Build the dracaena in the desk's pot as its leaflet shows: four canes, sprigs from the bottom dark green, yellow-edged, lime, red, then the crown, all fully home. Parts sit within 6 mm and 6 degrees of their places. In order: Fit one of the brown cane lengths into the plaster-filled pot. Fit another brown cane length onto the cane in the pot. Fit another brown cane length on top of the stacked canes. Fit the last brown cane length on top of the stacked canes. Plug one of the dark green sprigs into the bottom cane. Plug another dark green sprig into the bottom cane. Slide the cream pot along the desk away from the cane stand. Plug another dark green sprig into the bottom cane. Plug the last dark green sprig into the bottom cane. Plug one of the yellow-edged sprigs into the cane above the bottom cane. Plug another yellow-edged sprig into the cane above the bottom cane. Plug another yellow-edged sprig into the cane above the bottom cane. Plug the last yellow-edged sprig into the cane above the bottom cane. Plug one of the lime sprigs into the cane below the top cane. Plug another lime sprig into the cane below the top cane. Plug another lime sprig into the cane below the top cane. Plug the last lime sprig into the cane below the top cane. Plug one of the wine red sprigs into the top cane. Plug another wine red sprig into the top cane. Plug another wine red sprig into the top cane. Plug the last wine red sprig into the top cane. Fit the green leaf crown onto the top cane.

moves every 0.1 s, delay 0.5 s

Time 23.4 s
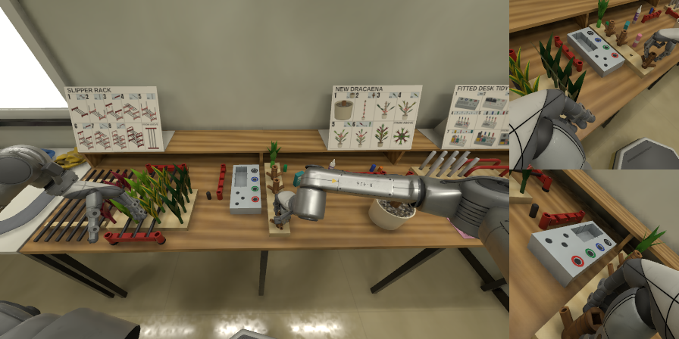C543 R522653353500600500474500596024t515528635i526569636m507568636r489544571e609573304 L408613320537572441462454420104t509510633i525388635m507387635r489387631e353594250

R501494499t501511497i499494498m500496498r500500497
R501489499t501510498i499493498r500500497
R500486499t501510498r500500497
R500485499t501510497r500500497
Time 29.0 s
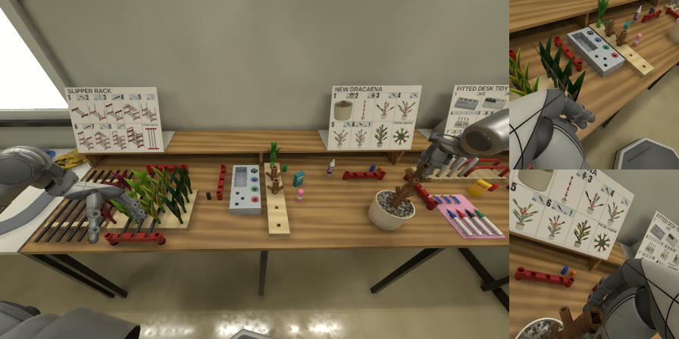C543 R635606365499600500551500586020t515530634i526568636m506565635r489546560e645538259 L407614320537572441462454420104t509510633i525388635m507387635r489387631e352594250

Rt498511497i498491497
Rt499512497
Rt499514497i498490497m500497499
R500501499t499507499i499495499m500498500
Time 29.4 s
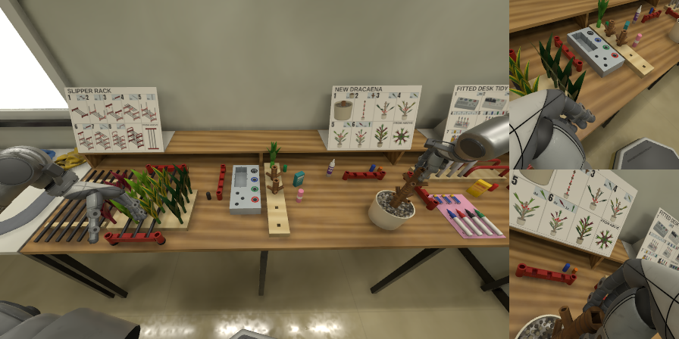C543 R635611364499600500551500586020t515530634i526568636m506565635r489546560e645540260 L407614320537572441462454420104t509510633i525388635m507387635r489387631e352594250

Rt500499500i501500500m500501500
Ri500501500
Rt500499500m500501500
R500500499i499501500m500501500
Rt500499500i500501500m500502500
Rt499495500i500505500m500506500r500500501
Rt499493500i500509500m500512500r500498505
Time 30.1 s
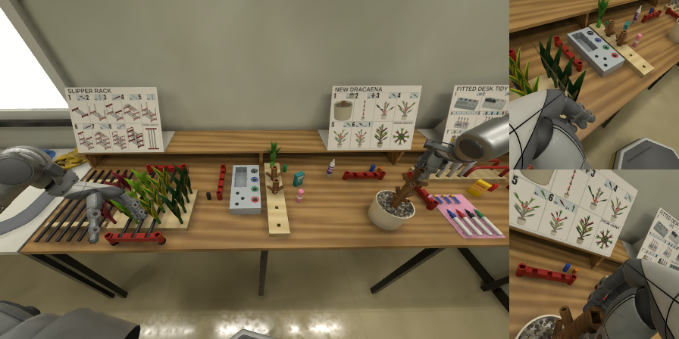C543 R635611365499600500551500586021t515530634i526568636m506565635r489546560e645541260 L407614321537572441462454420104t509510633i525388635m507387635r489387631e352594250

Rt499491500i500510500m500513500r500499506
Rt499495500r500499506
Rt500498500r500499506
hold
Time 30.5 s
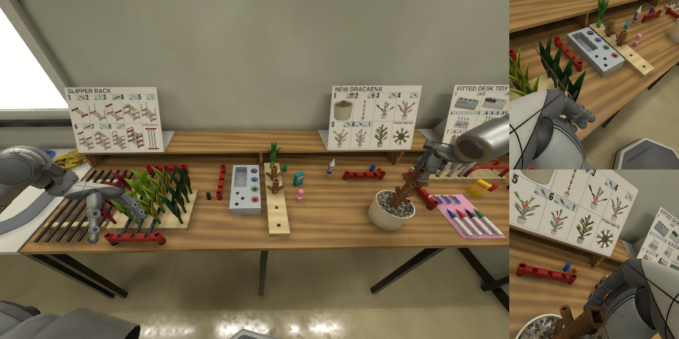C543 R635611365499600500551500586025t515528634i526570636m506567635r489546560e645541260 L407614321537572441462454420104t509510633i525388635m507387635r489387631e352594250

Rr500499503
Rt500501500
R500497499
R500492499
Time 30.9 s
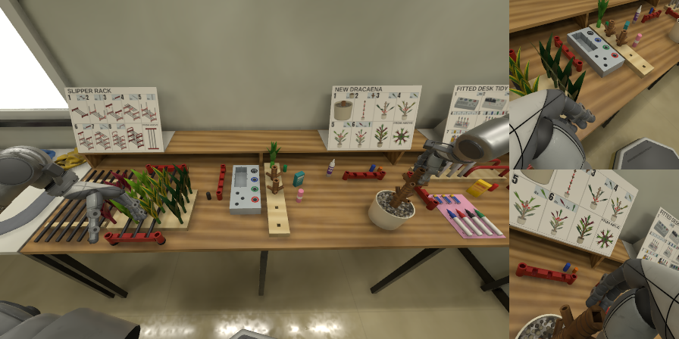C543 R635611365499600500551500586045t513519634i526581636m506580635r489545567e645541260 L407614320537572441462454420104t509510633i525388635m507387635r489387631e352594250

R500488499
R500486498
R500486498
R500486499
R500486499
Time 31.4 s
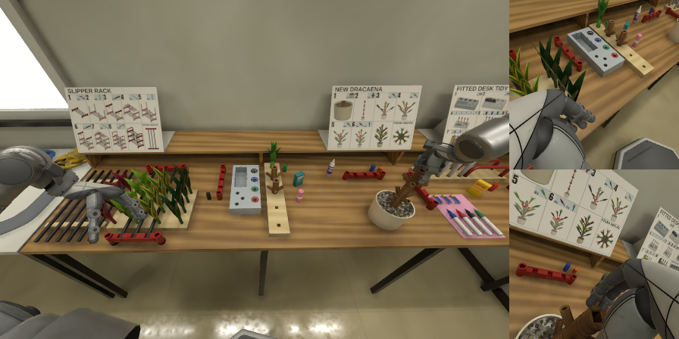C543 R635611365499600500551500586045t514520634i526581636m506581635r489543571e645541260 L407614320537572441462454420104t509510633i525388635m507387635r489387631e352594250

R500487499
R500491499
hold
hold
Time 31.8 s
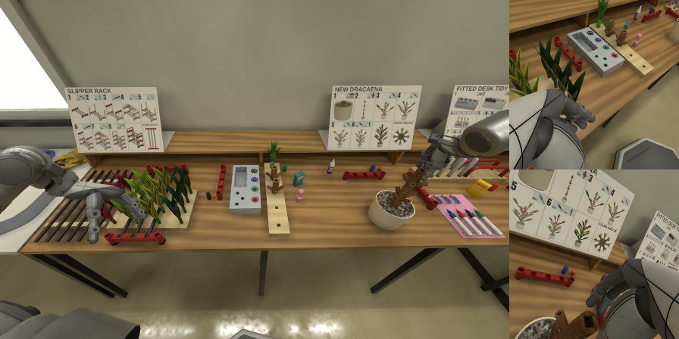C543 R635606364499600500551500586044t514520634i526581636m506581635r489543571e645538259 L407614320537572441462454420104t509510633i525388635m507387635r489387631e352594250

R500499499
hold
R498496500
R495492501499500500500
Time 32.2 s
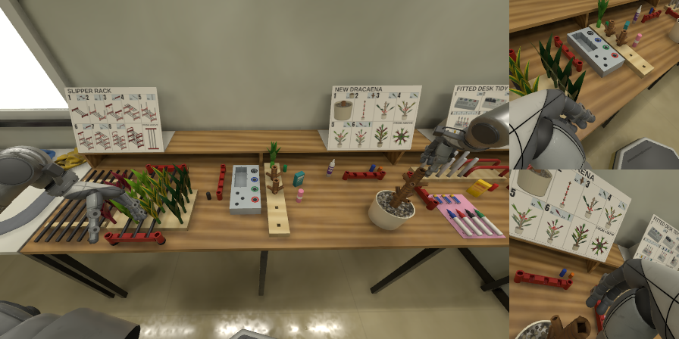C543 R635601365499600500551500586044t514520634i526581636m506581635r489543571e645537259 L407614321537572441462454420104t509510633i525388635m507387635r489387631e352594250

R487491505498500501500
R476495511
R465501517498500501500
R457508520498500501500
R452512520498500501500
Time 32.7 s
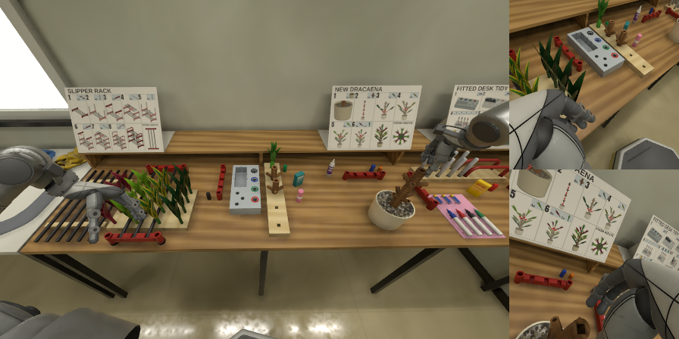C543 R635600365499600500551500586044t514520634i526581636m506581635r489543571e645536259 L407614321537572441462454420104t509510633i525388635m507387635r489387631e352594250

R451514519
R451515518499500501500
R451516516
R450517515
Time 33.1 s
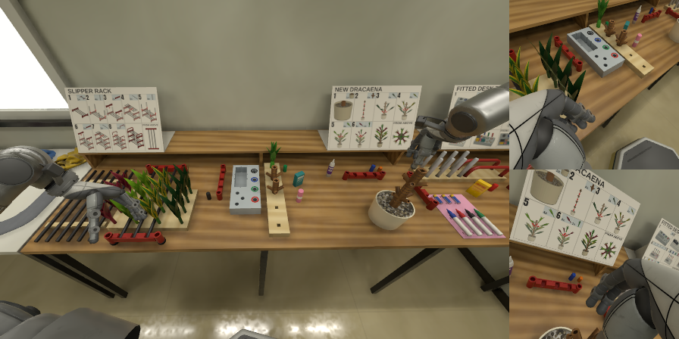C543 R623599371498600497551504586044t514520634i526581636m506581635r489543571e642537267 L407614321537572441462454420104t509510633i525388635m507387635r489387631e352594250

R450517514
R450517512
R449516510
R448515509
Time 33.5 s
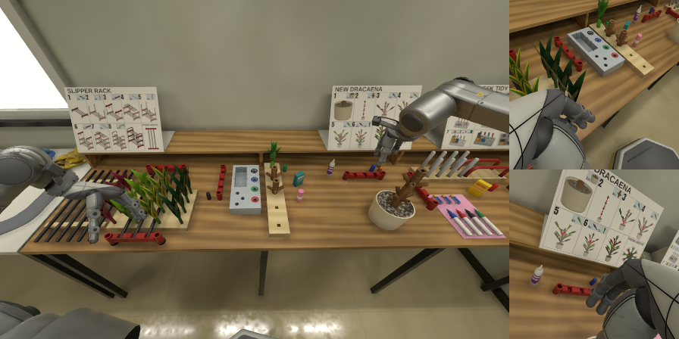C543 R602606379496600495551507586044t514520634i526581636m506581635r489543571e634540281 L407614320537572441462454420104t509510633i525388635m507387635r489387631e352594250

R449515508501499500500
R449515507
R449515506502500500500
R449516506502500499500
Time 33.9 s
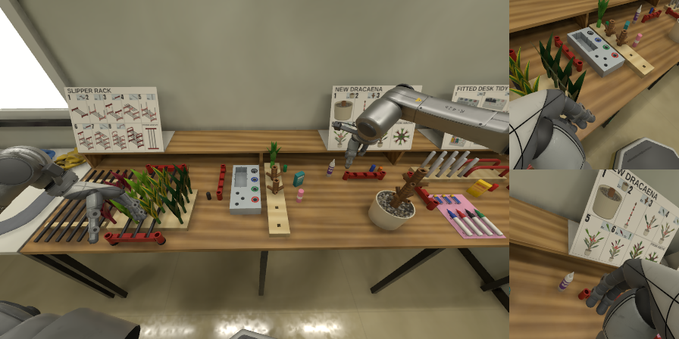C543 R580613386496600494551507586044t514520634i526581636m506581635r489543571e623545295 L407614320537572441462454420104t509510633i525388635m507387635r489387631e352594250

R449518505502499499500
R450521505502499499500
R453524504502500499500
R458525503502500499500
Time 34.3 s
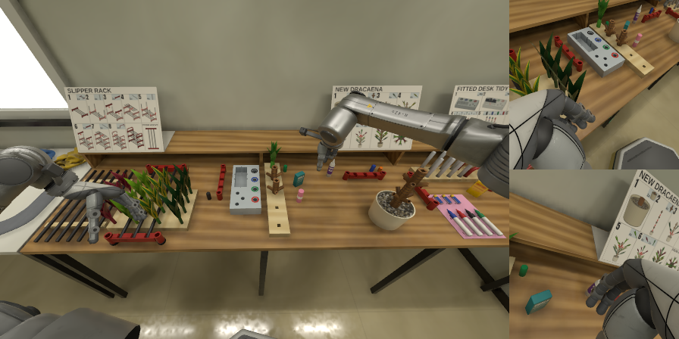C543 R558620390496600495550506586044t514520634i526581636m506581635r489543571e609549307 L407614320537572441462454420104t509510633i525388635m507387635r489387631e353594250

R467526503502500499500
R477522502502500499500
R487516500
R494510499
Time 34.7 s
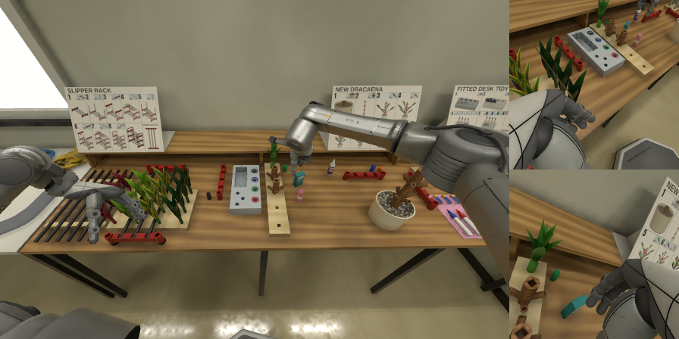C543 R536629393498600497550503587044t514520634i526581636m506581635r489543571e592555316 L408614320537572441462454420104t509510633i525388635m507387635r489387631e353594250

hold
hold
hold
hold
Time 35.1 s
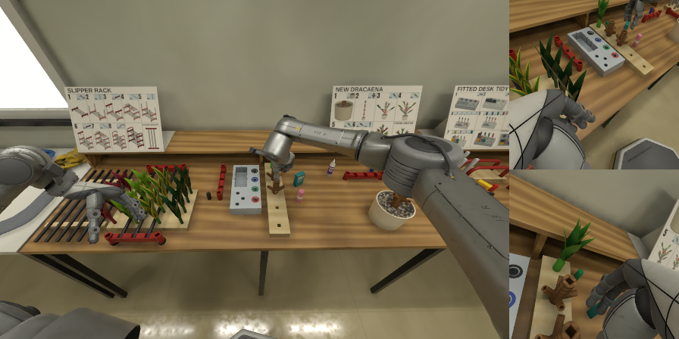C543 R523640395500600499550501587044t514520634i526581636m506581635r489543571e577561320 L408614320537572441462454420104t509510633i525388635m507387635r489387631e353594250

hold
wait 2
R501504498
R501509498
R501513499
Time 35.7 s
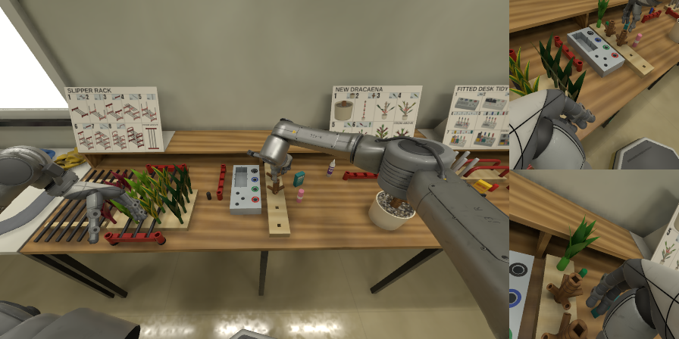C543 R522642395500600500550500587044t514520634i526581636m506581635r489543571e575563320 L408614320537572441462454420104t509510633i525388635m507387635r489387631e353594250

R501514499501500500500
R501514499
R501514498
R500513498
R500510498
R501505499
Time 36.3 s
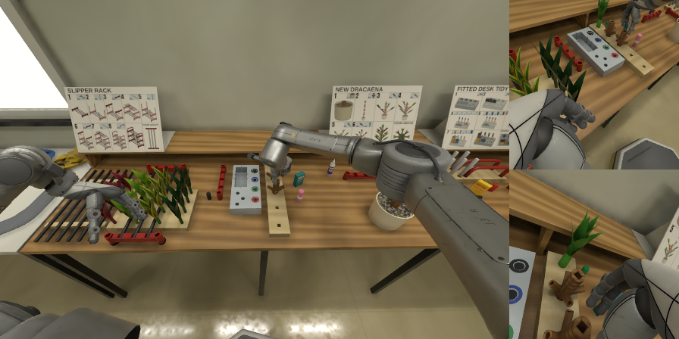C543 R522645395500600499550501587044t514520634i526581636m506581635r489543571e574565320 L408614320537572441462454420104t509510633i525388635m507387635r489387631e353594250

hold
hold
hold
Rt501505500i500495500m500497500
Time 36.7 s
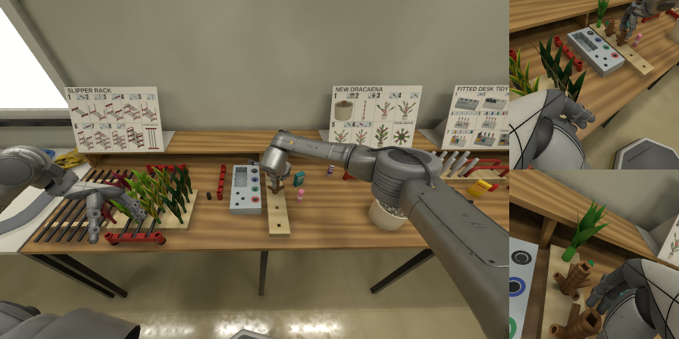C543 R522652394500600500550500587044t514520634i526581636m506581635r489543571e573569319 L408614320537572441462454420104t509510633i525388635m507387635r489387631e353594250

Rt501506500i500494500m500495500
Rt501506500i500494500
Rt501505500i500493500m500495500
Rt501505500i500493500m500495500
Rt501505500i500493500m500495500
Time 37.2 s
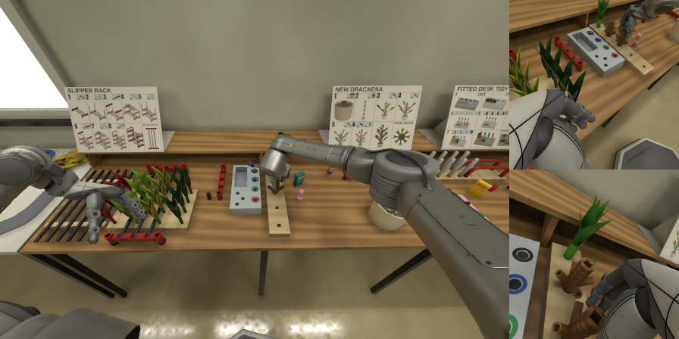C543 R522653395500600500550500587044t514521634i526581636m506581635r489543571e572570319 L408614320537572441462454420104t509510633i525388635m507387635r489387631e353594250

Rt501505500i499493500m500495500
Rt500500499i499498499m500495500
Rt500500499m500495500
Rm500495500
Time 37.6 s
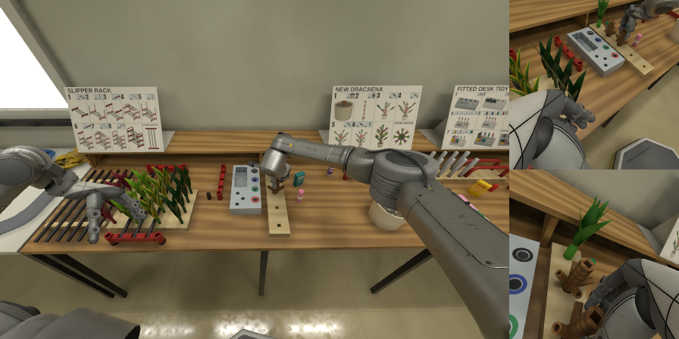C543 R522653395500600500550500587030t515528635i526572636m506575635r489543571e572570319 L408614320537572441462454420104t509510633i525388635m507387635r489387631e353594250

Rm500495500
Rt500501500m500495500
Rt500505499i500498499m500499499
Rt501511498i500496499m500497498r500500498
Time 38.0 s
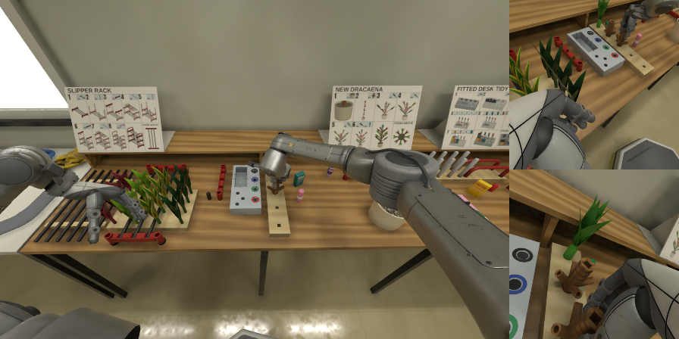C543 R522653395500600500550500587024t515529635i526569636m506568635r489543571e572570319 L408614320537572441462454420104t509510633i525388635m507387635r489387631e353594250

Rt501512497r500500497
Rt501511498i499496499m500496498r500500497
R501496499t501510498i499494499m500495498r500500497
R501491499t501510498i499493498r500500497
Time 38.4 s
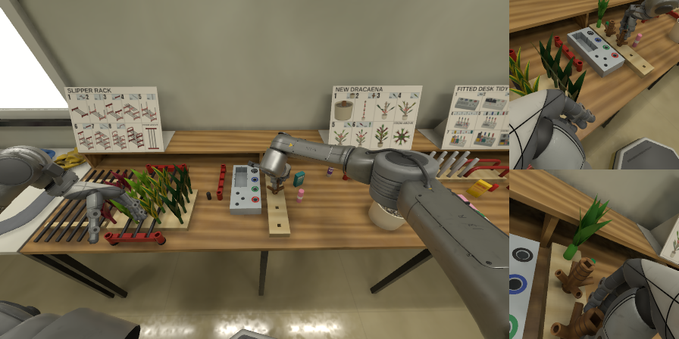C543 R522653395500600500550500587022t515528634i525568635m506564636r489543571e572570319 L408614320537572441462454420104t509510633i525388635m507387635r489387631e353594250

R501486499t501510498r500500497
R501484498t501511497r500500497
R500484498t501511497r500501497
R501484498t501512497r500501497
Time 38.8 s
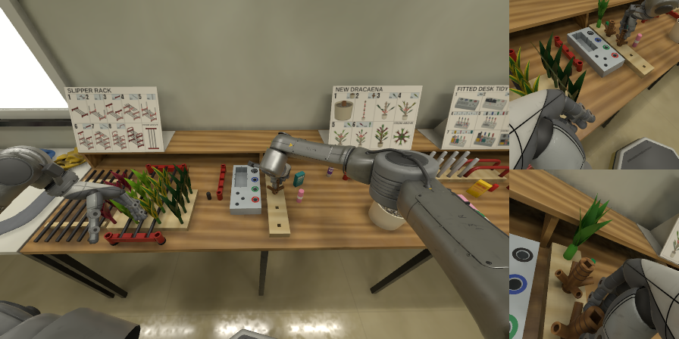C543 R522653394500600500550500587020t515531634i526569635m506564635r489543568e572570319 L408614320537572441462454420104t509510633i525388635m507387635r489387631e353594250

R505480498t501511497
R510474498t501511497r500501498
R518468496t501511497
R528464493499499501500t501511497r500502499
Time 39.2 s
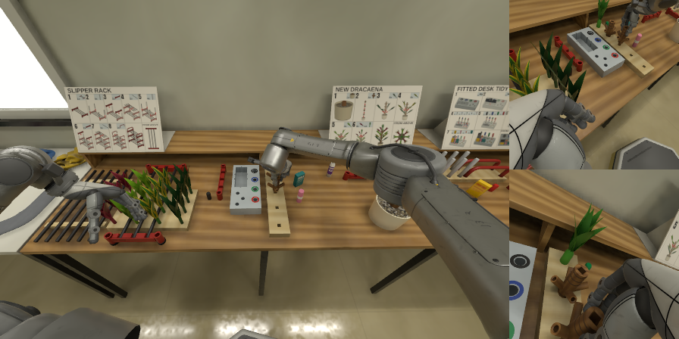C543 R522648394500600500550500587020t515530634i526568635m507564635r489543564e574567320 L408614320537572441462454420104t509510633i525388635m507387635r489387631e353594250

R537463492t501513497i498493498m500495498e538482490
R544465492t501514497i498492498m500494498 L501499498500500500500
R547468492499500500500t501514497 L501499499
R548470491498500500500t501514496 L501499499
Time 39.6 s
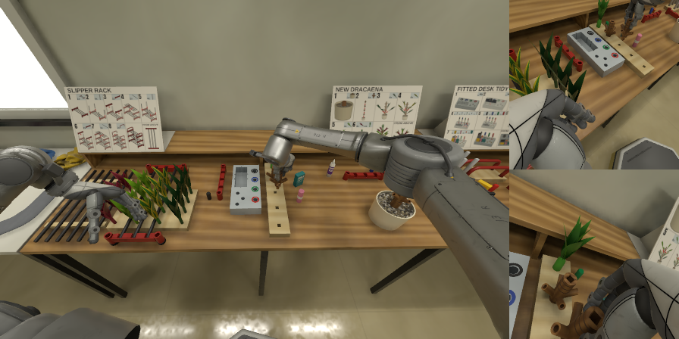C543 R525639394500600500550500587019t515530634i526568635m507564635r489545561e577561320 L408614320537572441462454420104t509510633i525388635m507387635r489387631e353594250

R548471491t501514496m500494497
R549472492t501514496
R550473491499501500500t501514496
R550473490t501514496
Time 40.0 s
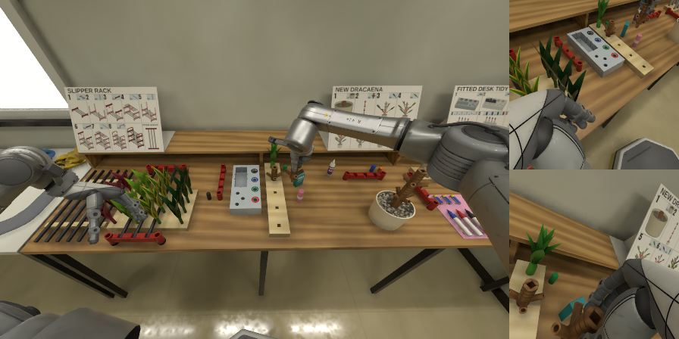C543 R541624391499600500549500587019t515531634i526568635m507564635r489546560e593553315 L408614320538571441462454420104t509510633i525388635m507387635r489387631e353594250

R550473490499500500500t501514496
R549473489t501513496
R549473488t501513496
R549473487t501514496
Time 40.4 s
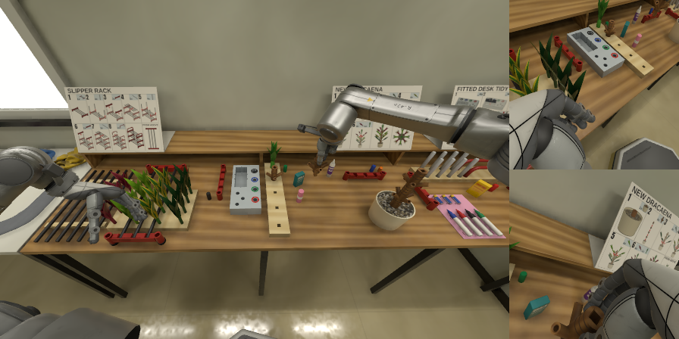C543 R562612388499600499549502587019t515531634i526568636m507564635r489547560e610544307 L408614320538571441462454420104t509510633i525388635m507387635r489387631e353594250

R549473485t501514497
R548474484500500499500t501514497
R548475483t501514497
R548476482501500500500t501514496
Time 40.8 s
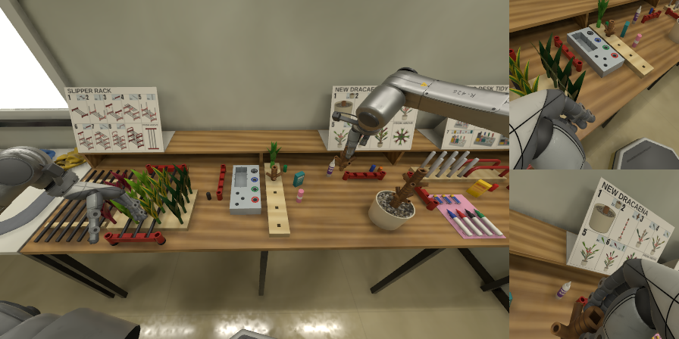C543 R582601383499600498549502587019t515531634i526568636m507564635r489547560e623538295 L407614320538571441462454420104t509510633i525388635m507387635r489387631e352594250

R548477480501500500500t501514496
R548479479t501514496
R545484480501500500500t501514496
R540491482t501514496
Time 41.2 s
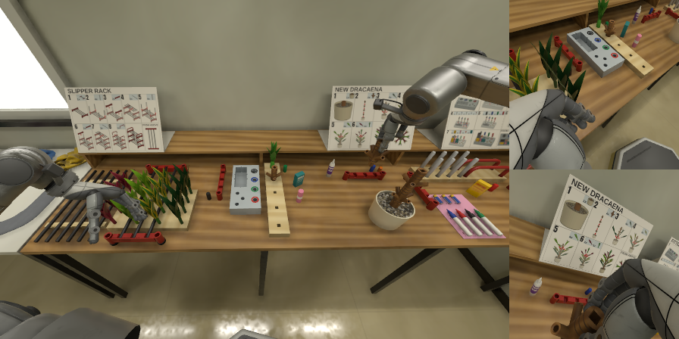C543 R603590377500600498549502587019t515531634i526568636m507564635r489547560e633532281 L407614320538571441462454420104t509510633i525388635m507387635r489387631e352594250

R531498486501500500500t501514496
R519504491t501514496
R509506495t501514496
Rt501514496
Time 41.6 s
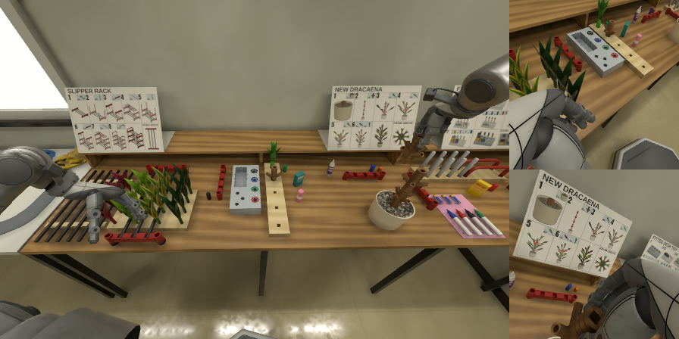C543 R623580369500600499549501587019t515531634i526568636m507564635r489547560e641529267 L407614320538571441462454420104t509510633i525388635m507387635r489387631e352594250

R500500499t501514496i499491497
Rt501514496
Rt501514497
Rt501514497m499495498
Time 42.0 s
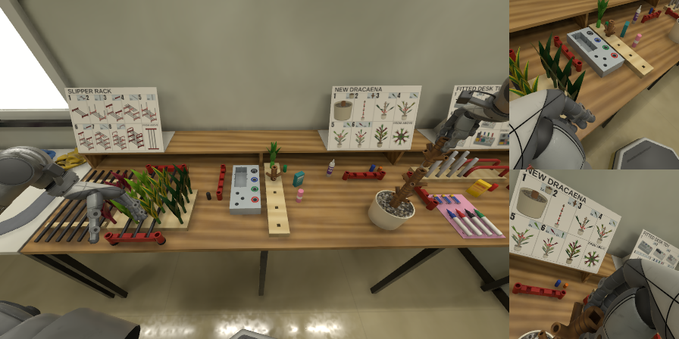C543 R635581364500600500549500587019t515531634i526568636m507564635r489547560e644529258 L407614321538571441462454420104t509510633i525388635m507387635r489387631e352594250

Rt501514497
R499499499t501514496i498492498
Rt501514496
Rt501512497i499493498m500496499
